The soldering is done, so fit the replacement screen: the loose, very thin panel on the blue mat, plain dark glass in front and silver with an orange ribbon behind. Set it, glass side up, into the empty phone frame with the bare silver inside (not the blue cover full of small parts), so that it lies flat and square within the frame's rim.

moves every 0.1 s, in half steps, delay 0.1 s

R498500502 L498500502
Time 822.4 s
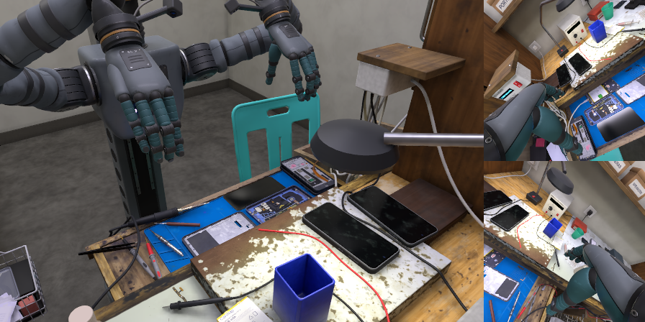C533 R469563377500600500557500418096t515488623i521606624m504606625r487607622l472604602e394544391 L526570445500600500443500582096t515512623i521394624m504394625r487393622l472396602e534554520

Lm500502500
Li498500500m500519499r500511501l500502501
Li496500500m500544485r500542494l502524507
Li495500500m502555462r502563467l506554496
Lm502541456r503550448l507561468
L498498500i498500500m502517469r502523457l505538455
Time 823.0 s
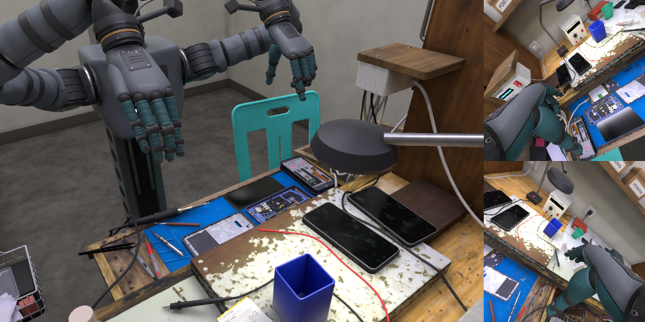C533 R469563377500600500557500418096t515488623i521606624m504606625r487607622l472604602e394544391 L526570445500600500443500582072t515512623i516396624m506455585r490460580l478459586e534555520

Ll501511465
Lm500501494l500500486
Lm500500496r500500498l501500497
Rm500498500 Lr500500498l501500498
Ri498500500m500481499r500489501l500498501 Lr500500498
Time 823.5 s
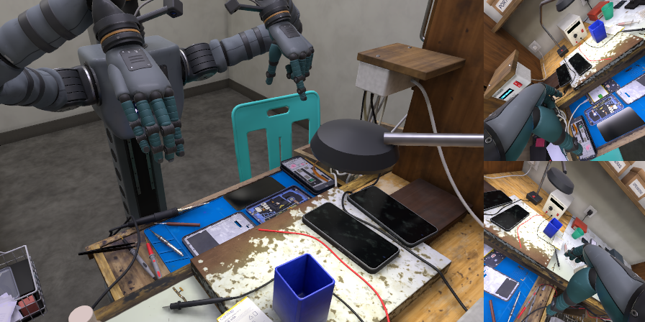C533 R469563377500600500557500418096t515488623i521606624m504605625r487606622l472604602e394544391 L526570445500600500443500582072t515512623i515394624m506456575r490461569l479462562e534554520

Ri496500500m500456485r500458494l502476507 Lr500500498
Ri495500500m502445462r502437467l506446496 Ll500500499
Rm502459456r503450448l507439468
Ri498500500m502483469l505462455 Lr500499499l500499499
Rl501489465
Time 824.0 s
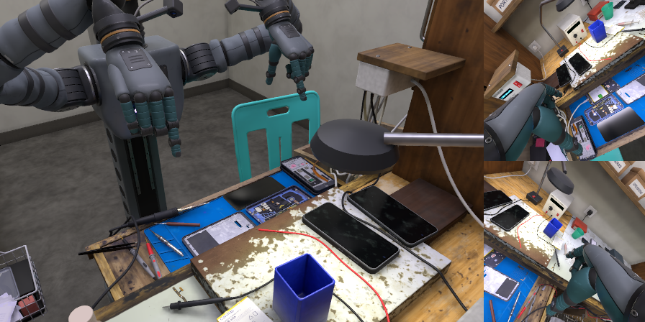C533 R469563377500600500557500418071t515488623i516604624m506544581r490540575l479538577e394544391 L526570445500600500443500582072t515512623i515394624m506456575r490461567l479462561e534554520

Rm500499494l500500486 Lr500499499
Ri500499500m500500496r500500495l500501494
R500504504t500506501i500494501 L498504502t500494502i500505502
R504510510498500498500t500511501i500489501 L498510502498500498500t500489502i500511502
R511524523496498496500t500512501i500486498 L502524502494502498500t500489501i500511501
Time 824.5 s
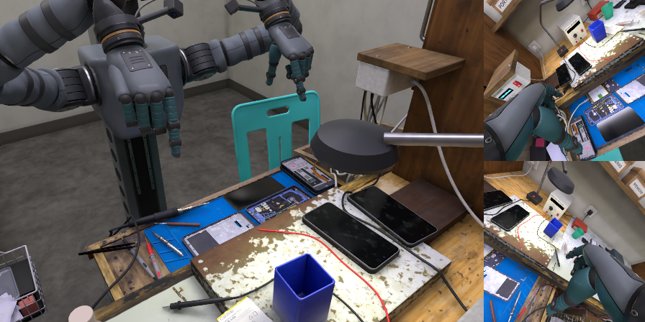C533 R469564378500600500557499418063t515494624i516598625m506544575r490540567l478539560e394545391 L526571445500600500443500582064t515507625i515400625m506456575r490460566l479461560e534555521

R518542537494498494500t500511499i500486492 L506540500492502498500t500489499i500512497
R528556547494498492500t500511493i499493494 L506554500490502498500t500492495i500510491
R534564554492498490500t500508492i500495492 L508562502486504495500t500491490i500506494
R533568558493496488500t500503494 L510566502486504495500t500495493i500504492
R533570560493496488500t500502495i500499498 L508568502486502495500t499497494
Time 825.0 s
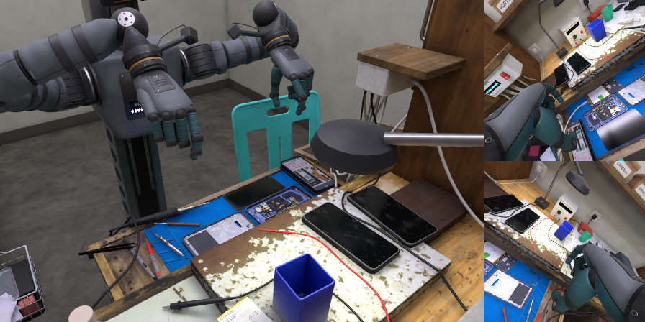C533 R479582392510599492559488420039t515509617i516582615m506544575r490540566l478539560e398550389 L529588445503599488446512583039t515491616i516417616m506456575r490460566l479461560e533565531

R533572558493496488500t500502498i499500500m500500499r500501499l500500499e538516498 L506568502486502495500t500499499i500501500m500500499r500500499l500500499
R532574555490496490500t498501498r500501500e546520498 L506568502486504495500t500498498i499500500
R530572553490498490500t500501498i500500499e554528498 L506566502486504495500t500499498i499500499
R530574553493498488500e560534503 L506566500488504495500
R530576551493496488500m500500501e562538507 L506568500488504495500i500500499m500500501
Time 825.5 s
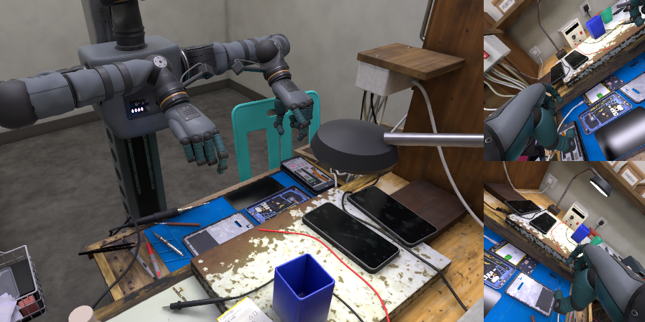C533 R489602407521597485559475423037t515511613i515583614m506544574r490541566l478539559e411557389 L532607445507597476449524583037t515489613i515417614m506456574r490460566l478461559e528573542

R528578549492496490500e566542511 L504568502486502495500
R526580547492498490500t500499500e565546515 L504566502486502495500
R522580543493498488500 L504566502486504495500
R519574533492496490500 L502560502488504495500
R511562523494498492500 L498548502490502496500
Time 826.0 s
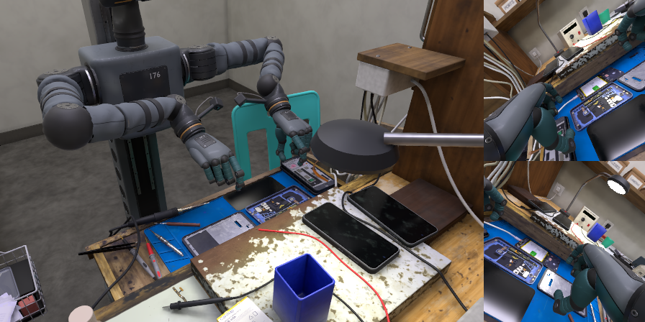C533 R496622417530593479559465427038t515511613i515583614m506544575r490541566l478539559e428570393 L533624445509593465452535581037t515489613i515417614m506456575r490460566l478461559e524576548

R503546514496498494500 L498534502492502496500
R500530506496498496500 L498520502
R498516502 L498510502498502500500
Re504500504 L498504500
hold
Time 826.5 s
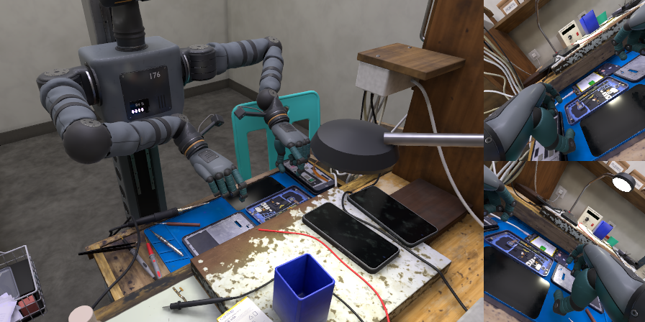C533 R497629419533592477558461429038t515511613i515583614m506544575r490541566l478539559e431575395 L533629445509592461454538580037t515489613i515417614m506456575r490460566l478461559e524576548

hold
L498498500
hold
hold
R496498500
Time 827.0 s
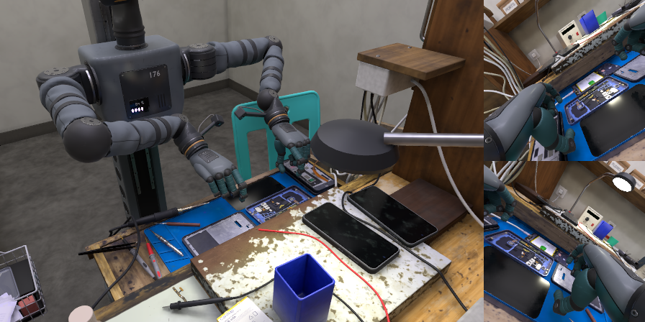C533 R497629419533592477558461429038t515511613i515583614m506544575r490541566l478539559e431575395 L533629445509592461454539580037t515489613i515417614m506456575r490460566l478461559e524576547

hold
hold
R498500500 L498502500
R500514500 L500514498
R502528500 L502526498
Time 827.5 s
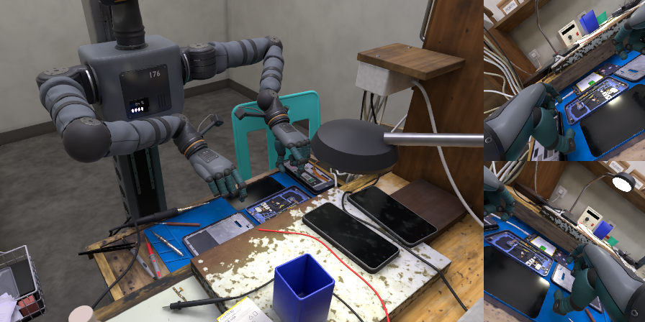C533 R497630419533592477558461429038t515511613i515583614m506544575r490541566l478539559e431576395 L533631445510592461454539580037t515489613i515417614m506456575r490460566l478461559e525576547

R502532500 L500530498500498498500
R500528500 L496526500
R500516500e506504504 L496516500500500500500
R500508502 L496508500
R502504504 L494504498
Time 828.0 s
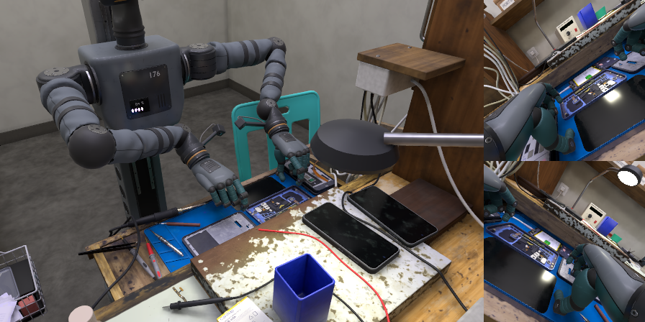C533 R497636419533592477558461429037t515511613i515583614m506544575r490541566l478539559e432579396 L533636444510592461454539580037t514488613i515417614m506456575r490460566l478461559e527576544

R506504504 L490504494
R508504506 L488502493
R508504506 L488502493t503502501
Rt504499501
R500502504 Lt504502501
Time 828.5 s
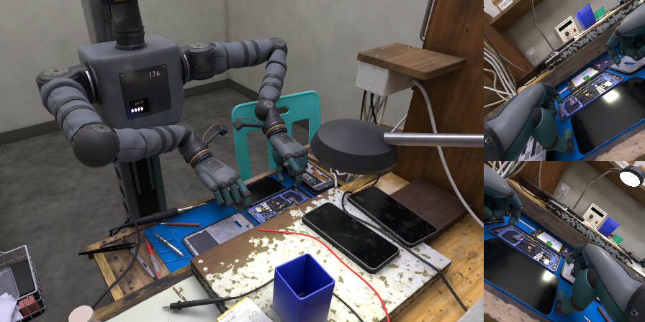C533 R499636420532592477559461429037t512512612i515583614m506544575r490541566l478539559e433579397 L532636443510592462454539580036t512488613i515417614m506456575r490460566l478461559e528576542

R500494502t505498501 L494494500t505503501
R500484502t505498501 L494484500
R498472502t505498501 L494472498t505502501
R498464504t505499501 L494464500t506501501
R500466504 L494466500
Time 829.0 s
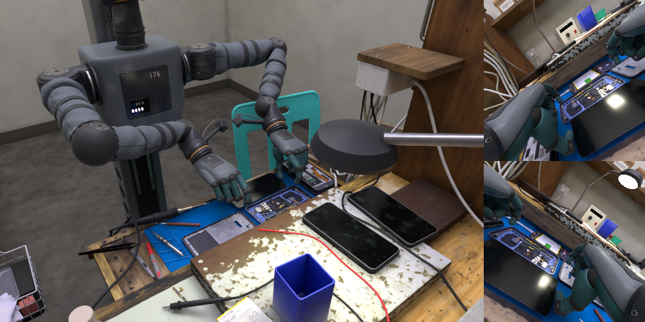C533 R499632420532592477559461429039t514510614i515583614m506544575r490541566l478539559e433577396 L532632443510592462454539580039t513491614i515417614m506456575r490460566l478461559e526576544

R500474502t505500500 L494474500t506500500
L494484498
R500494502t506501500 Lt506499499
Lt506499499
L492496500t506499499
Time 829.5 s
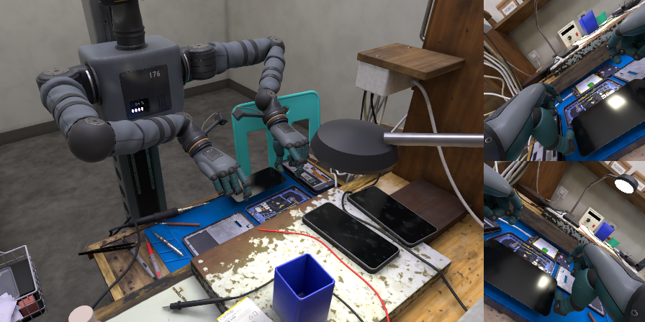C533 R499629420532592477559461429039t514510614i515583614m506544575r490541566l478539559e432576396 L532629443510592462454539580038t514490614i515417614m506456575r490460566l478461559e526576545

Rt506501499
Lt506499500
hold
hold
R496496494t506500500e496494498 L487496487
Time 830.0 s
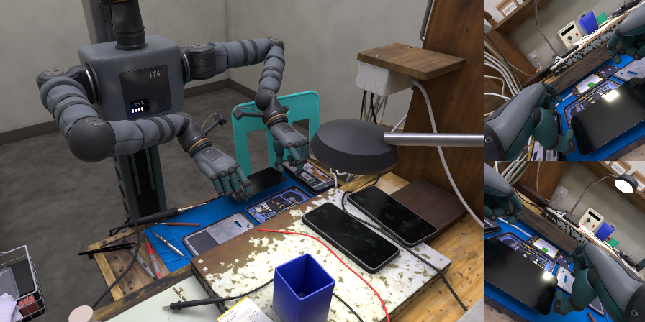C533 R499629420532592477559461429038t514511613i515583614m506544575r490541566l478539559e432576396 L532629443511592462454539580037t514489613i515417614m506456575r490460566l478461559e526576545

R489496481e482490489 L479496473
R476498459t507500500e461488476 L468498453t507500500
R467498440e437488467 L457498434
R457500422e419486466 L448500418
R452502414e407486470 L442502407
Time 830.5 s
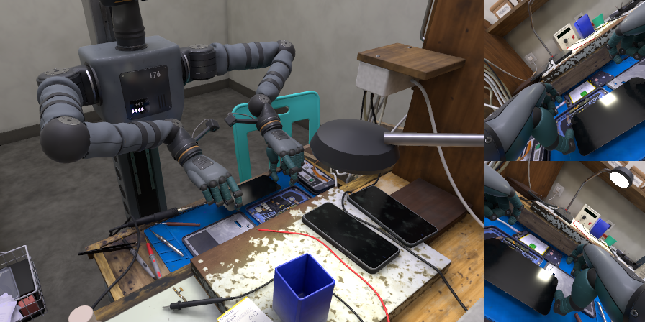C533 R491629406532592477559461429038t514511613i515583614m506544575r490541566l478539559e418572389 L525629429510592462454539580037t515489613i515417614m506456575r490460566l478461559e535575527

R448504410500502498500e399486475 L442504405e524502357
R448504412e401490484 L442506409e512502364
R455504424e414494492 L451504424e499502388
R465504440e438498499 L461504440t506500499
R476502461 L474502459
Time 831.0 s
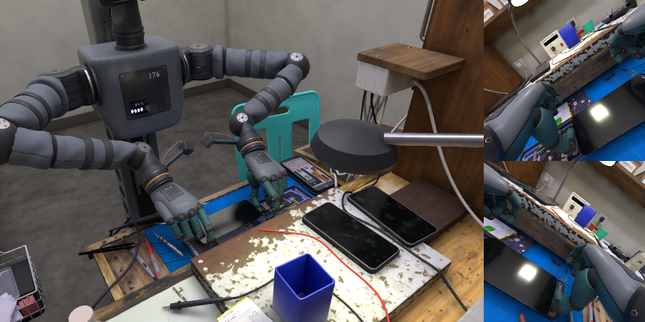C533 R479631384532592476558461429038t516511613i515583614m506544575r490541566l478539559e394569385 L513631408510592462454538580037t516489613i515417614m506456575r490460566l478461559e538576496

R485500477 L483500475
R494498492 L490500490
Rt504500499 Lt504500500
hold
Lt503500500
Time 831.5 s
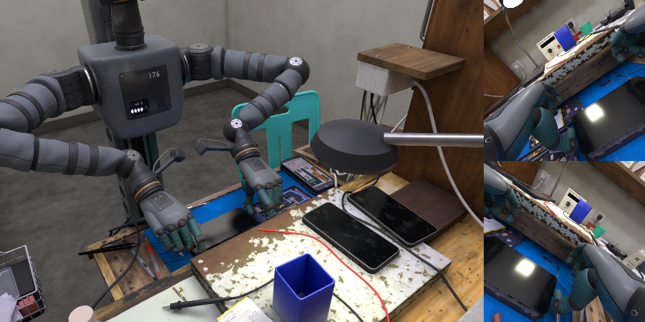C533 R476631380532592476558461429038t517511613i515583614m506544575r490541566l478539559e390569385 L512631404510592461454539580037t517489613i515417614m506456575r490460566l478461559e537576492

Rt503500500 L494498500
R502500504t502500500 L496500500t502500500
R504508504 L498506500498502502500
R506512504t501500500 L500510500t501500501
R506512504 L500510502t501501501
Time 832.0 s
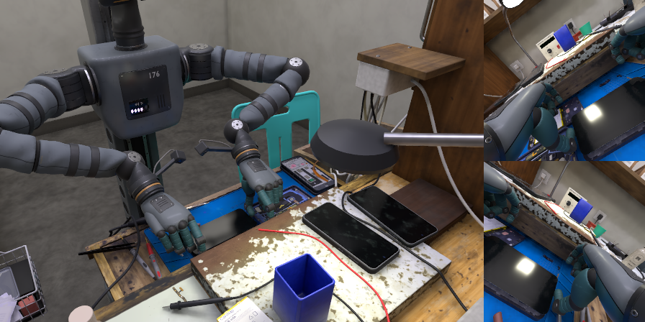C533 R477633381532592476558461429037t516511613i515583614m506544575r490541566l478539559e391571385 L512633404510591461454539580037t516489613i515417614m506456575r490460566l478461559e537577492

R504508502t501499500 L500508502
R500504502500502500500t501499501 Lt501500500
R498502502
R496500500t500500501
R492500496 L498500500t501500500
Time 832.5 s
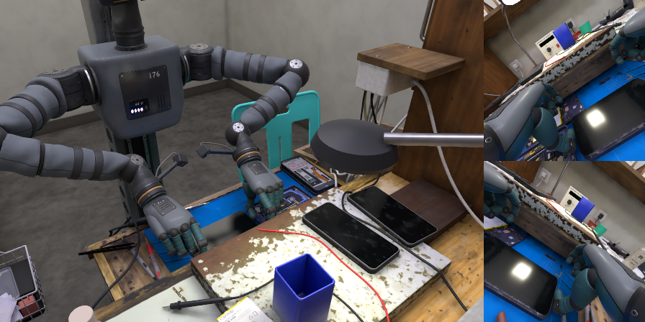C533 R477634380532592476558461428038t516511613i515583614m506544575r490541566l478539559e391572385 L512634404509591460454539580038t516489613i515417614m506456575r490460566l478461559e537578492

R490500494 Lt500499500
R490496496t499499500 Lt499500500
R492488498
R494486498t499500500 Lt499500500
hold
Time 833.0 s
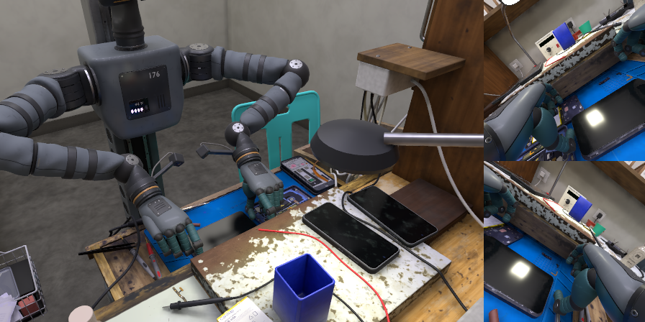C533 R475633379532592476558461428038t515510614i515583614m506544575r490541566l478539559e388571385 L512634404509591461454539580038t516489613i515417614m506456575r490460566l478461559e537578492

hold
hold
hold
hold
R500500504 L498498504
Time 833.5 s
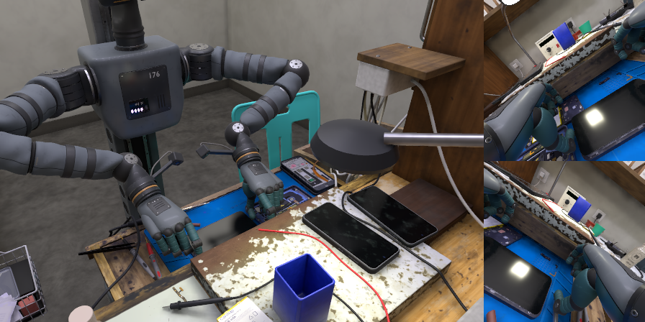C533 R475633379532592476558461428038t515511614i515583614m506544575r490541566l478539559e388571385 L512634404509591461454539580038t515489613i515417614m506456575r490460566l478461559e537578492

hold
hold
hold
R517496515504496494500e514496499
R535494528508494490500
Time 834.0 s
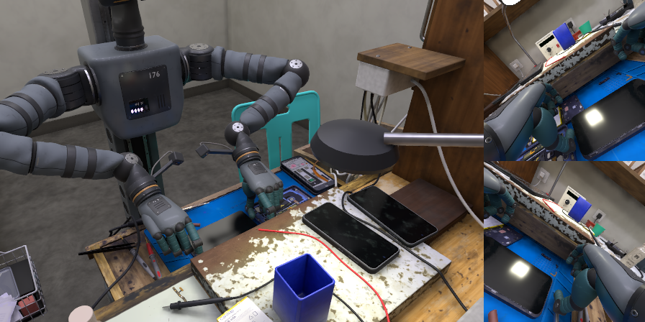C533 R477633381534591478558461428038t515511614i515583614m506544575r490541566l478539559e389571385 L512634404509591461454539580038t515489613i515417614m506456575r490460566l478461559e537578492

R533498526508494490500
R523504517508496492500
R512510509504498494500
R502514504
R496512500 L500498502
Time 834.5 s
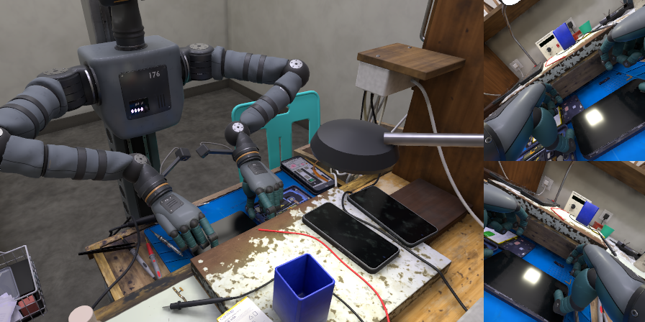C533 R483634385540590484558461428037t515512613i515583614m506544575r490541566l478539559e393574385 L512634404509591461454539580038t515489613i515417614m506456575r490460566l478461559e537578492

R492506498t500499500 L502498504
R492506496 L506498506
R492506496t499498500 L506496506
R490504498t499497500 L494490502498502504500
R490504498t498497501 L482488495496502508500
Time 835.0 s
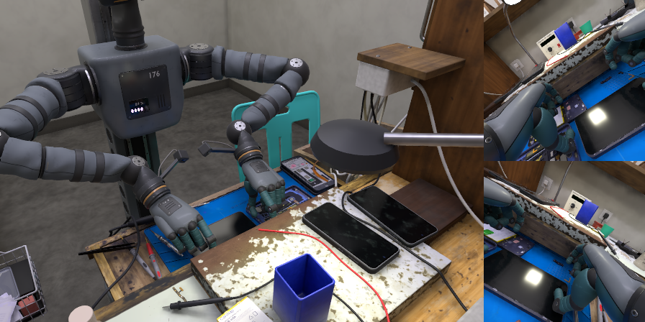C533 R482634384540590484558461428036t516513613i515583614m506544575r490541566l478539559e391574385 L512633405508591460454539580038t515489613i515417614m506456575r490460566l478461559e538578494

R492504498 L476494489496504510500
R492504498t498497501 L475504485496504510500
Rt497496501 L484512489498502506500
L492514498
L496510502
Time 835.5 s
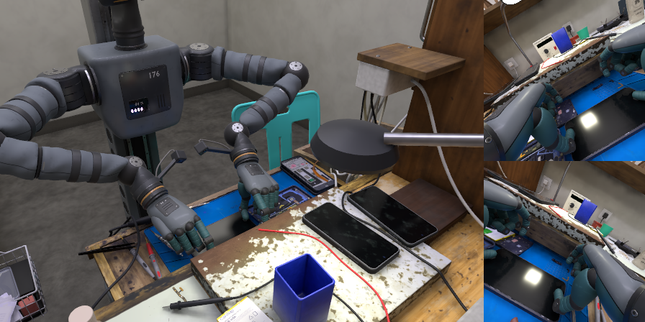C533 R481634384540590484558461428037t516512613i515583614m506544575r490541566l478539559e390574385 L507634402501590457454538580037t515489613i515417614m506456575r490460566l478461559e537580492

R496506502 L496504502
R494506506 L494502504
R492506508t498496501 L492502506
R490506508 L490502506t500502500
R490506510 L488502507e500500496
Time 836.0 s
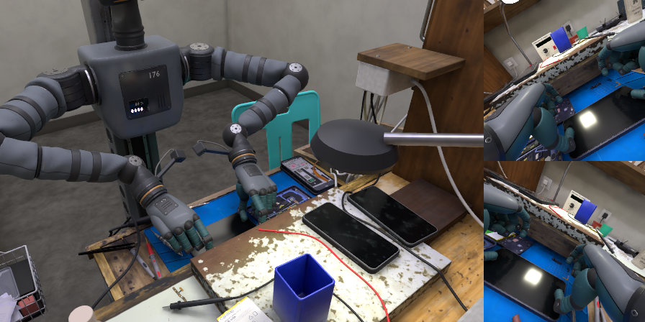C533 R480634385540590484558461428036t514512613i515583614m506544575r490541566l478539559e390574385 L506634403501590457453538580036t515488613i515417614m506456575r490460566l478461559e537581492

R492506508t499495500e502498500 Lt500503501e500498496
Rt499494500 L496502504
Lt500503501
Rt500494501
Rt500494501 Lt500504501
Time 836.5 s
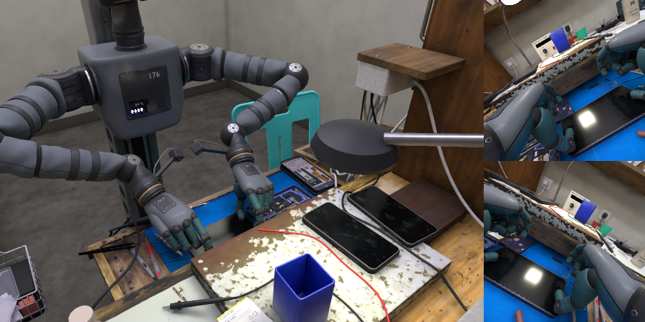C533 R479634385540590484558461428038t514511613i515583614m506544575r490541566l478539559e390573385 L505634403501590457454538580036t515488613i515417614m506456575r490460566l478461559e537580491

hold
R496504504t500493500 L498500502
R494492504 L500488506
R488474501t500492504i500502504 L502470510t501507504i500497504
R472442501t500494508i500505511 L511440529498500500500t501507508i501495511
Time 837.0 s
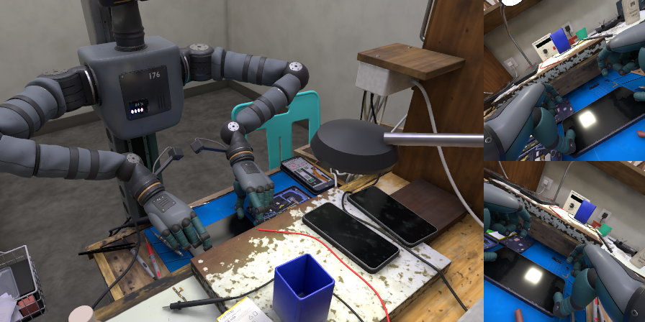C533 R478632385540590484558462428045t514504614i515584615m506544575r490541566l478539559e388572385 L505631404501591458453538580041t515492615i515416615m506456575r490460566l478461559e537579493

R452420500t500492510i500511510e433450515 L522418549t500509509i500488510e513450567
R436416501500500500500t498490507i500515505 L529416563t497513506i500488506
R432426501t500490503i501514500 L531426567t499513502i500486500
R446448500t502492499i501510498 L524448553t502509500i501491498
R466470500t502496499i500504499 L515470533t501505499
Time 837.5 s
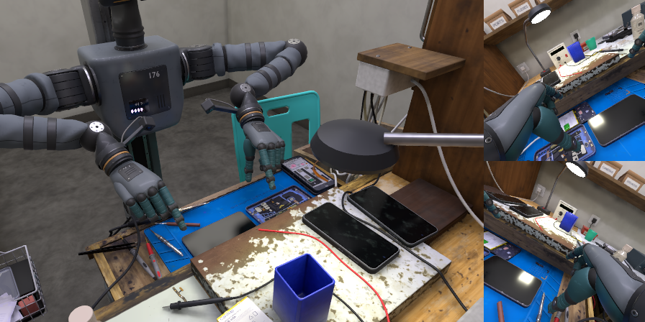C533 R463612385540590484558461428069t514490624i515604624m506544575r490541566l478539559e366563392 L512612419501590457453539580069t515510624i515397625m506456575r490460566l478461559e538569516

R484488499 L507490514i500497499
Rt500499500
hold
hold
hold
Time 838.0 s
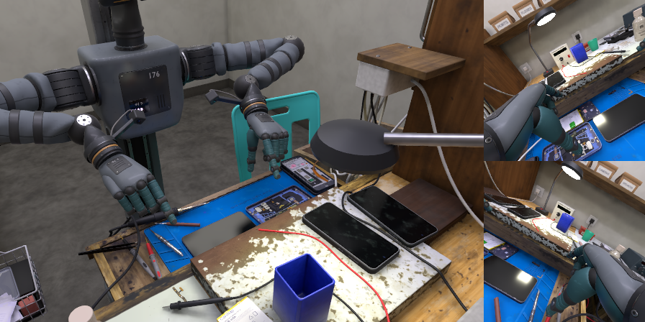C533 R461610385540590484558462428072t515488623i515606624m506544575r490541566l478539559e363563394 L513610421501590457453538580072t515512623i515395624m506456575r490460566l478461559e537569519

hold
hold
hold
hold
L500498502
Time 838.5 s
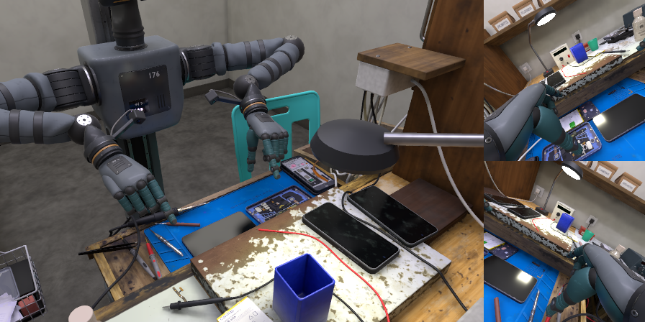C533 R461610385540590484558462428072t515488623i515606624m506544575r490541566l478539559e363563394 L513610421501590457454538580072t515512623i515395624m506456575r490460566l478461559e537569519

hold
hold
hold
hold
hold
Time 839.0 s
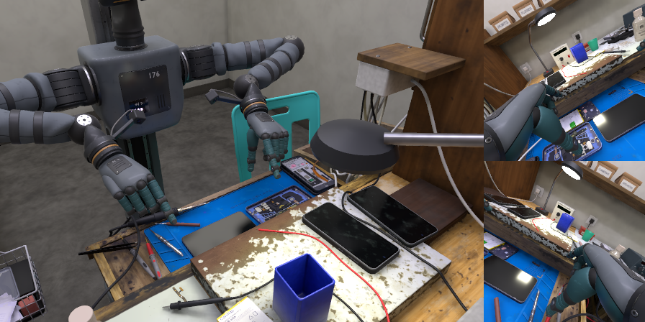C533 R461611385540590484558462428072t515488623i515606624m506544575r490541566l478539559e363563394 L514610421501590457454538580072t515512623i515395624m506456575r490460566l478461559e537569519

hold
hold
hold
hold
hold
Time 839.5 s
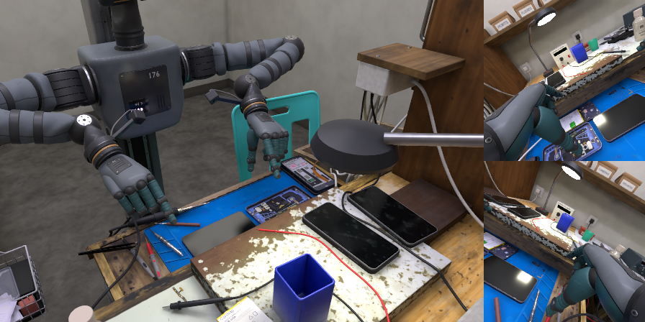C533 R461611385540590484558462428072t515488623i515606624m506544575r490541566l478539559e363563394 L514610421501590457453538580072t515512623i515395624m506456575r490460566l478461559e537569519

done
